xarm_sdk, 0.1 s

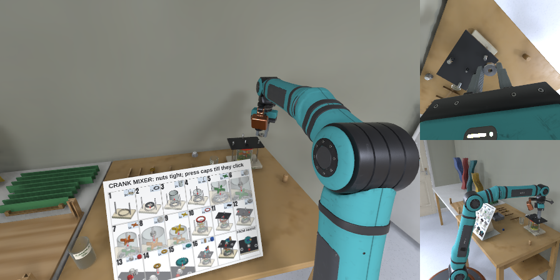R 775 60 989, -1 0 -100, -40 -92 0, 29. Base. Camera -66 252 1393, 88 6 -47, 7 -100 -1
arm.set_servo_cartesian([775.5, 60.2, 989.3, 179.8, 0.5, -23.3])
arm.set_gripper_position(222)
base.move(0.0, 0.0, 0.0)

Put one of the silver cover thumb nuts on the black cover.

arm.set_servo_cartesian([788.8, 65.5, 982.0, 179.8, 0.0, -17.6])
arm.set_gripper_position(0)
base.move(0.0, -0.1, 0.0)
